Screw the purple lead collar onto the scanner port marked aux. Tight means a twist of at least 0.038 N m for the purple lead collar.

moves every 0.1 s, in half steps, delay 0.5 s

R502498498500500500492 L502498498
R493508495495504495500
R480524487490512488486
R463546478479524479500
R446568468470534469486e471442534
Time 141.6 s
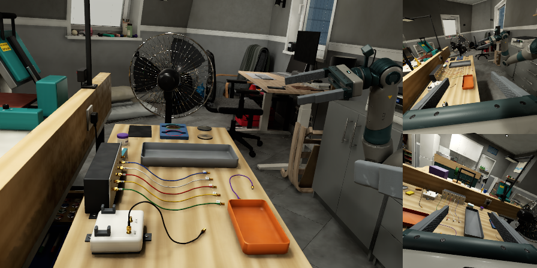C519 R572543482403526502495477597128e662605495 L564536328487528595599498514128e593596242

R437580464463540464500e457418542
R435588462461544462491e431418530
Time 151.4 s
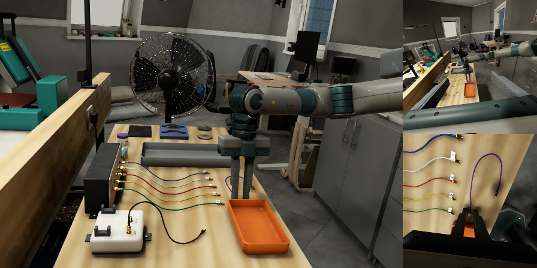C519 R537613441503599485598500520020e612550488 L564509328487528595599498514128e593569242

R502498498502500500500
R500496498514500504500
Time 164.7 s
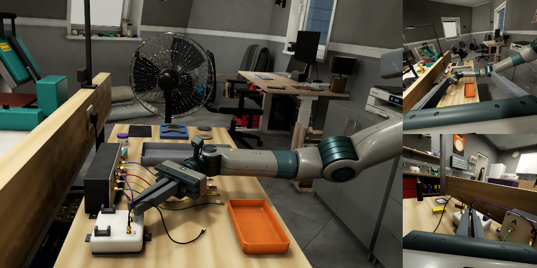C519 R474598398439512422421500562008e599579444 L564509328487528595599498514128e593569242

R502504498
R502506498
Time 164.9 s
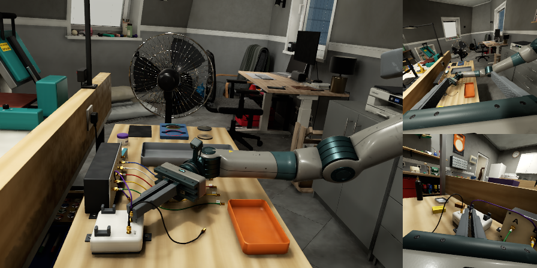C519 R473599397439512422421500562008e599579443 L564509328487528595599498514128e593569242

R502506498
R502508498
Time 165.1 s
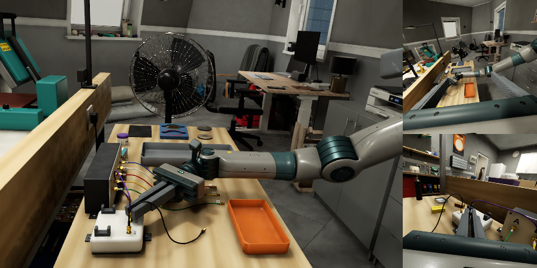C519 R473600397439512422421500562008e598578443 L564509328487528595599498514128e593569242

hold
hold
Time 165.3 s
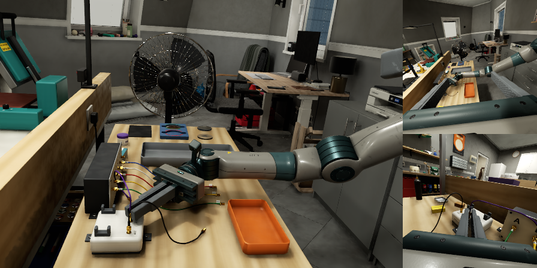C519 R473600397439512422421500562008e598578443 L564509328487528595599498514128e593569242

hold
R500510500502508498500
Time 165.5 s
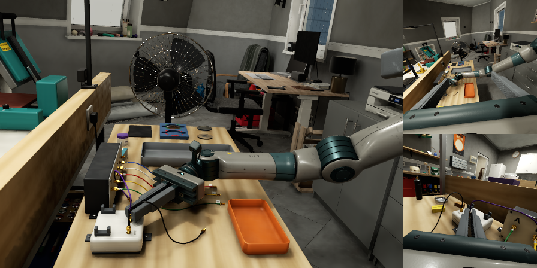C519 R473600397439512422421500562008e598578442 L564509328487528595599498514128e593569242

R500508500502516498500
R500510500502522498500
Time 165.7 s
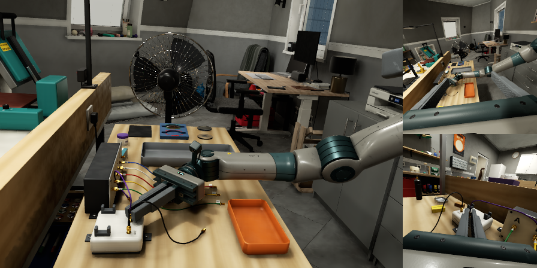C519 R473600397439511422421500562008e598578442 L564509328487528595599498514128e593569242

R500508500502524498510
R502508500502516498506
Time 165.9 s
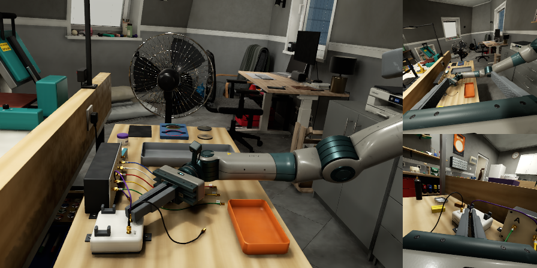C519 R473600397439511422421500562008e598578442 L564509328487528595599498514128e593569242

hold
R502498500500504500500
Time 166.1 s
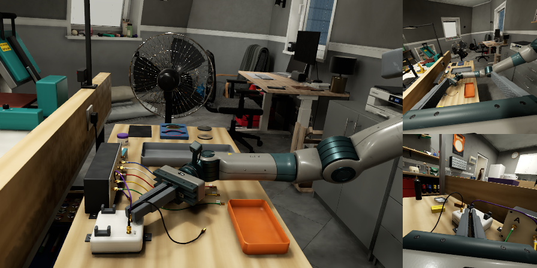C519 R473600397436511424423500564008e600580443 L564509328487528595599498514128e593569242

hold
hold
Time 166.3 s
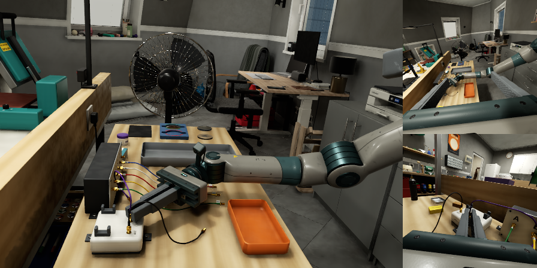C519 R473601397431512428428500569019e604584443 L564509328487528595599498514128e593569242

hold
hold
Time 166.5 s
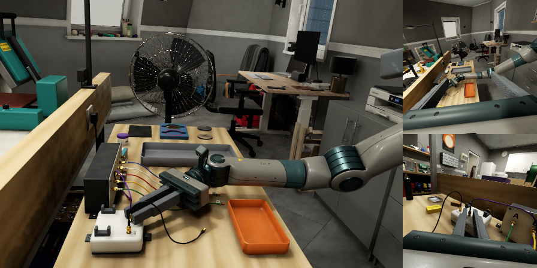C519 R472601397429512431430500572018e605586444 L564509328487528595599498514128e593569242

R502498500502500498500
R501494506509504491500
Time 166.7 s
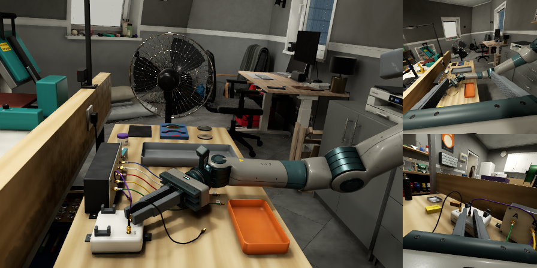C519 R472601397429512431431500572014e606586444 L564509328487528595599498514128e593569242

R497492510514506486500
R486492500514506486500
R474492484
R462492470
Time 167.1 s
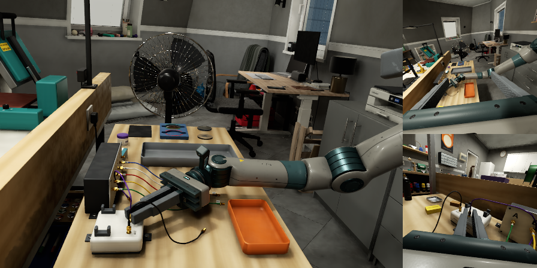C519 R472601397428512431431500572014e606586444 L564509328487528595599498514128e593569242

R459494465
R475496464
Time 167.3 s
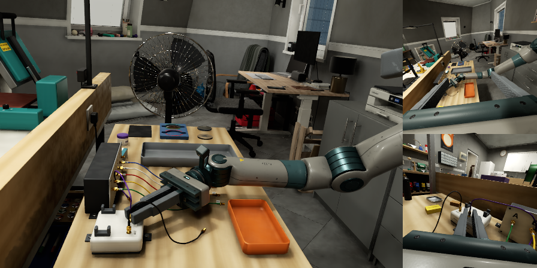C519 R472601397428516432431500573014e606585447 L564509328487528595599498514128e593569242

R498496471
R524496491
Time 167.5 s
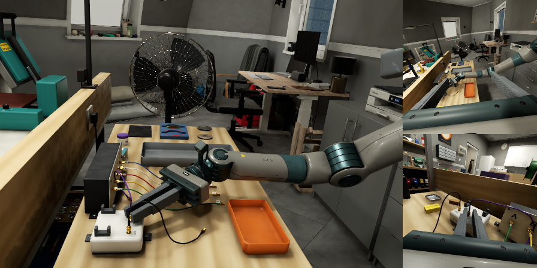C519 R471601397428522434432500574015e604583448 L564509328487528595599498514128e593569242

R538496514e531524521
R548496529e540526532
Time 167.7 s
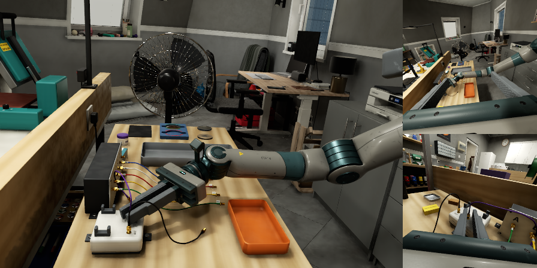C519 R468601394428523434432500574015e601581445 L564509328487528595599498514128e593569242

R548498533e537522534
R529498533 L504498501
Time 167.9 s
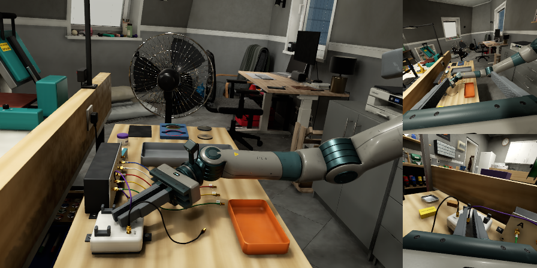C519 R466601392428523435433500574014e600580443 L564509328487528595599498514128e593569242

R506498527
R485498508
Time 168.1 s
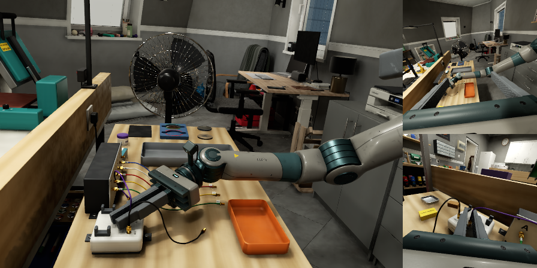C519 R467601391428523435433500574015e602582445 L564509328487528595599497514128e593569242

R468498487
R460498470
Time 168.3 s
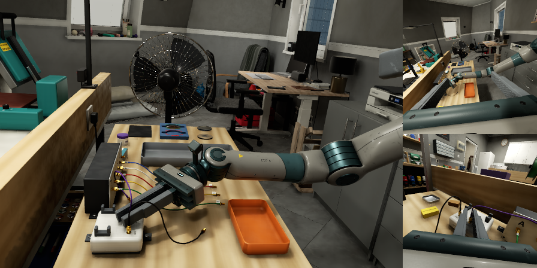C519 R470601394427523435434499575015e605584448 L564509328487528595599498514128e593569242

R459496465 L500498500
R477496466 L502498500
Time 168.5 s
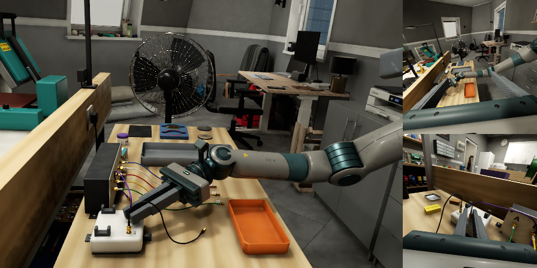C519 R473601396427523435433499574014e607584450 L564509328487528595599498514128e593569242

R500496472
R524496491
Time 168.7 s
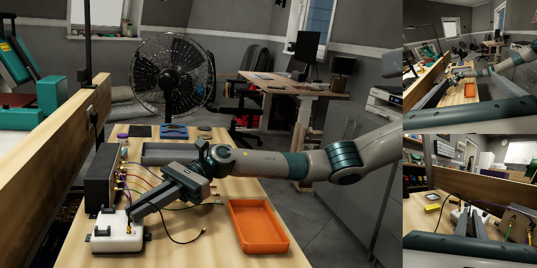C519 R471601397428523435433500574015e604583448 L564509328487528595599498514128e593569242

R538496514
R546496529
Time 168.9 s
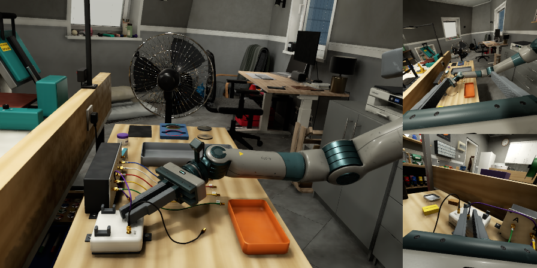C519 R468601394428523434432500574015e601581444 L564509328487528595599498514128e593569242

R548496533
R529498533 L504498501
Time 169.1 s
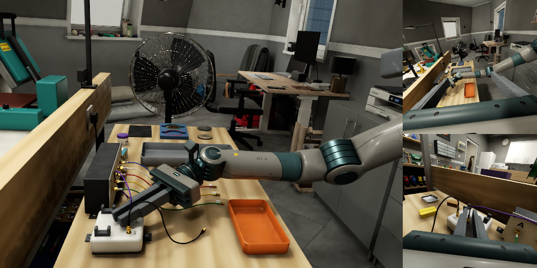C519 R466601392428523435433500574014e600581443 L564509328487528595599498514128e593568242

R506498525
R483498508503500494500
